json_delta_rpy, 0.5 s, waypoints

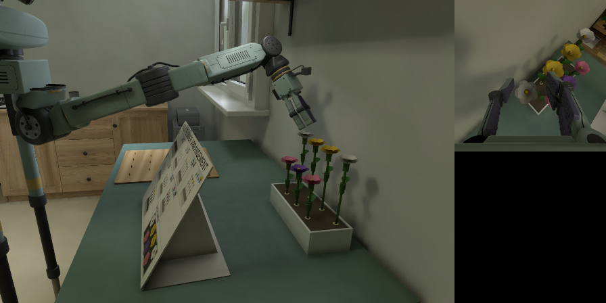R 991 -121 287, 42 -43 -80, -71 -71 0, 61. Base. Camera 566 -929 465, 20 93 -31, 98 -21 2

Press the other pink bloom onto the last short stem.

{"arm": {"position": {"x": 2.6, "y": 10.8, "z": -0.8}, "rotation": {"roll": 0.0, "pitch": -0.3, "yaw": 0.3}}, "base": {"forward": 0.0, "left": -0.1, "turn_left": 0.0}}
